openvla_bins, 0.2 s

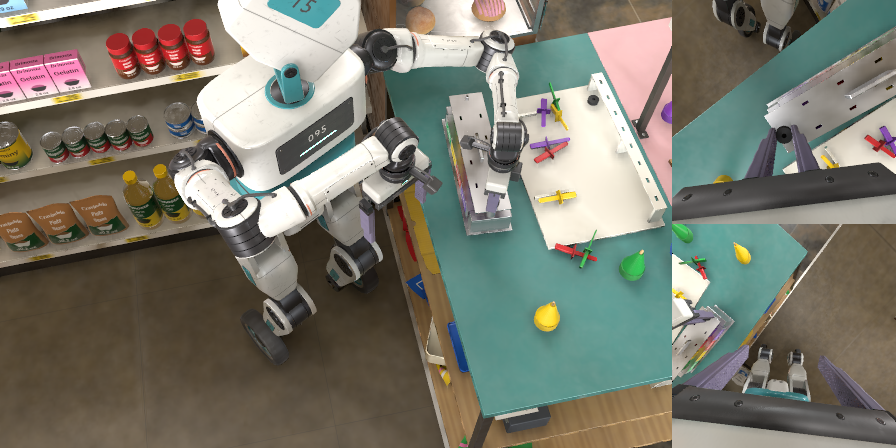R 120 -17 1579, 6 50 86, -76 58 -29, 128. L 376 -55 1867, 5 50 86, 28 -84 47, 27. Base. Camera 1728, -6 -50 -86

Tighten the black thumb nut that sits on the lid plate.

128 128 128 128 128 128 255 128 128 128 133 172 202 44 128 128 128
